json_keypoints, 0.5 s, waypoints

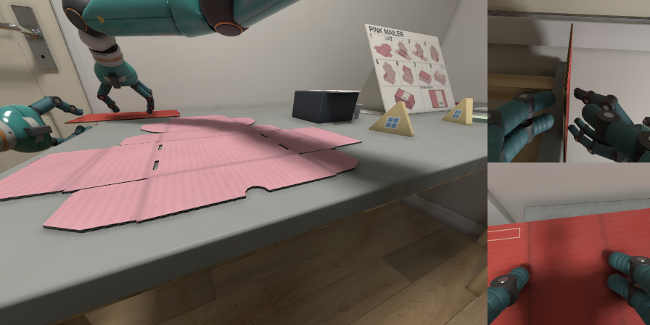R 802 -139 825, 55 -20 -81, -34 -94 0, 75, tips 0 -47 145, 12 46 147, -12 45 146. L 754 -10 805, 75 -66 -4, 3 -3 100, 25, tips 0 21 145, 12 -21 146, -12 -22 146. Base. Head -40 25. Camera 159 -59 885, 69 -58 -42, -65 -76 0
{"right": {"points": [735.5, -115.9, 922.1, 817.8, -94.7, 824.9, 785.4, -184.1, 824.5], "thumb": [0.0, -46.9, 145.3], "index": [11.5, 45.6, 146.6], "middle": [-11.5, 45.1, 146.1]}, "left": {"points": [664.3, 69.3, 809.9, 755.0, -10.5, 827.9, 753.8, -9.2, 782.6], "thumb": [0.0, 21.2, 144.7], "index": [11.5, -20.7, 146.1], "middle": [-11.5, -21.8, 145.8]}, "base": [0.0, 0.0, 0.000], "head": [-0.701, 0.437]}

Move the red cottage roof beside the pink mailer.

{"right": {"points": [736.7, -115.5, 918.3, 818.4, -94.8, 821.3, 787.3, -180.9, 820.0], "thumb": [0.0, -46.5, 145.6], "index": [11.5, 45.9, 146.6], "middle": [-11.5, 37.6, 146.3]}, "left": {"points": [678.7, 58.5, 805.2, 769.7, -20.3, 828.0, 769.2, -19.6, 778.5], "thumb": [0.0, 23.8, 145.9], "index": [11.5, -22.7, 146.7], "middle": [-11.5, -22.7, 146.4]}, "base": [0.0, -0.1, 0.000], "head": [-0.707, 0.437]}
